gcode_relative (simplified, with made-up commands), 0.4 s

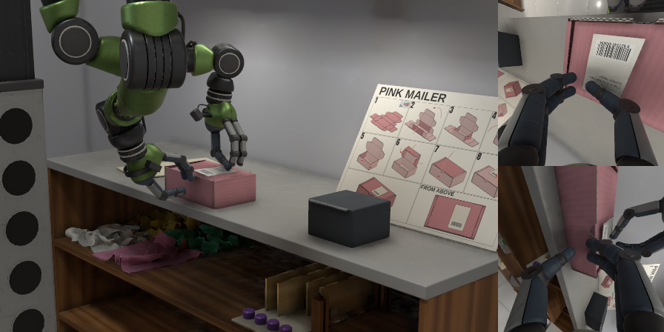R 322 -14 53, 87 -3 -50, 50 -1 87, 16, tips 0 -17 146, 12 16 146, -12 16 146. L 442 -41 88, -12 -50 -86, -3 86 -50, 13, tips 0 15 145, 12 -15 146, -12 -15 147. Base. Camera -735 -1424 476, 65 73 -21, 75 -67 0

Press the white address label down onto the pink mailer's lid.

T1 G91 G1 X5.2 Y-0.3 Z-5.6
T2 G91 G1 X-25.6 Y2.0 Z-0.4 A0.1 B-0.1 C0.0 S32.6
T2 M100 (thumb) 0.0 1.7 1.1
